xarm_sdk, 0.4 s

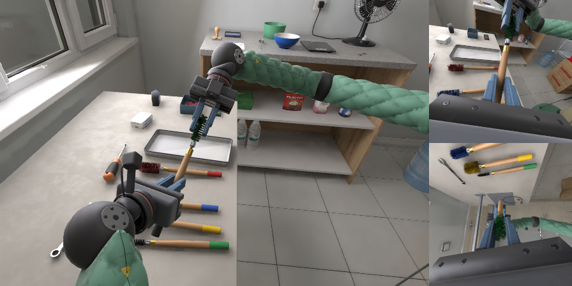R 798 -153 269, 16 82 -55, -96 0 -27, 21. L 821 -36 200, -17 -91 -38, -98 19 0, 17. Camera 680 308 577, 14 -79 -59, -98 -20 4
right.set_servo_cartesian([798.2, -152.9, 269.0, -154.3, 52.1, -69.5])
right.set_gripper_position(159)
left.set_servo_cartesian([820.5, -35.5, 199.6, 179.9, -67.7, -100.7])
left.set_gripper_position(129)

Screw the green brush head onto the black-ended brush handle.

right.set_servo_cartesian([798.5, -151.9, 268.5, -220.6, 43.8, -151.8])
right.set_gripper_position(113)
left.set_servo_cartesian([820.5, -35.6, 200.1, 179.8, -68.0, -100.6])
left.set_gripper_position(3)
